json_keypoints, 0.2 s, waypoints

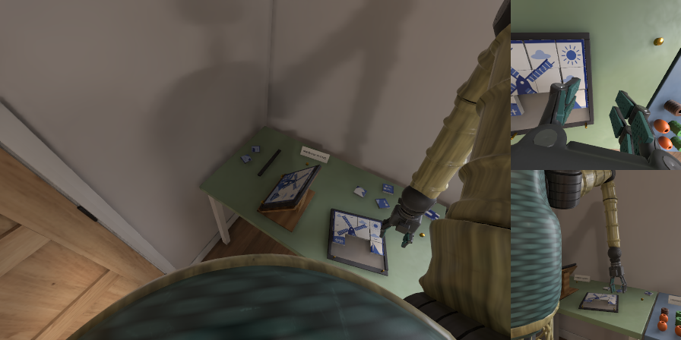R 381 -583 91, -14 -10 -98, -66 -73 17, 62. Camera 126 -10 882, 63 -8 -77, -12 -99 0
{"arm": {"points": [397.7, -570.8, 209.1, 408.3, -553.2, 83.9, 353.6, -613.3, 98.0]}}

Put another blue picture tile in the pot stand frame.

{"arm": {"points": [428.6, -676.5, 216.7, 454.9, -667.7, 92.9, 375.2, -686.6, 102.1]}}
